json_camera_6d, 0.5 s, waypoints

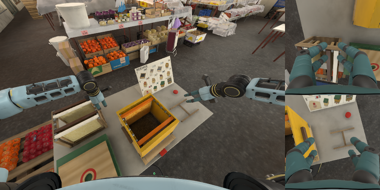R 310 6 568, -18 18 97, 94 -27 22, 84, tips 19 -50 131, 19 50 131, -19 50 131, -19 -50 131. L -258 56 594, -9 53 84, 55 73 -40, 24, tips 19 20 131, 19 -20 131, -19 -20 131, -19 20 131. Base. Head 0 50. Camera 1518, 0 -64 -77
{"right": {"position": [0.310, 0.006, 0.568], "rotation": [-0.297, -0.947, 0.122, 0.939, -0.265, 0.221], "gripper": 0.084, "thumb": [0.019, -0.050, 0.131], "index": [0.019, 0.050, 0.131], "middle": [-0.019, 0.050, 0.131], "ring": [-0.019, -0.050, 0.131]}, "left": {"position": [-0.258, 0.056, 0.594], "rotation": [0.827, -0.433, 0.358, 0.555, 0.731, -0.397], "gripper": 0.024, "thumb": [0.019, 0.020, 0.131], "index": [0.019, -0.020, 0.131], "middle": [-0.019, -0.020, 0.131], "ring": [-0.019, 0.020, 0.131]}, "base": [0.000, 0.000, 0.000], "head": [0.000, 0.873]}

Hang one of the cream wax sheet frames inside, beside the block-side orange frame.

{"right": {"position": [0.310, 0.006, 0.568], "rotation": [-0.297, -0.947, 0.123, 0.939, -0.266, 0.220], "gripper": 0.085, "thumb": [0.019, -0.051, 0.131], "index": [0.019, 0.051, 0.131], "middle": [-0.019, 0.051, 0.131], "ring": [-0.019, -0.051, 0.131]}, "left": {"position": [-0.387, 0.134, 0.546], "rotation": [0.835, -0.421, 0.355, 0.551, 0.653, -0.520], "gripper": 0.024, "thumb": [0.019, 0.019, 0.131], "index": [0.019, -0.020, 0.131], "middle": [-0.019, -0.020, 0.131], "ring": [-0.019, 0.020, 0.132]}, "base": [0.000, 0.000, 0.000], "head": [0.000, 0.873]}
